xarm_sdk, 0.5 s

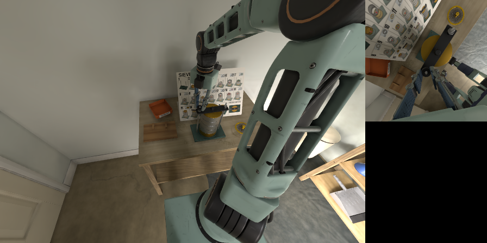R 464 -48 234, 0 0 -100, -69 -72 0, 26. Base. Head -10 50. Camera -4 121 692, 63 -11 -77, -17 -98 0
arm.set_servo_cartesian([463.6, -47.6, 233.7, 179.8, -0.2, -43.6])
arm.set_gripper_position(159)
base.move(0.0, 0.0, 0.0)
head.move(-10.0, 50.0)

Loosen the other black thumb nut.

arm.set_servo_cartesian([462.0, -46.1, 233.7, 179.7, 0.0, -13.9])
arm.set_gripper_position(100)
base.move(-0.2, 0.0, 0.0)
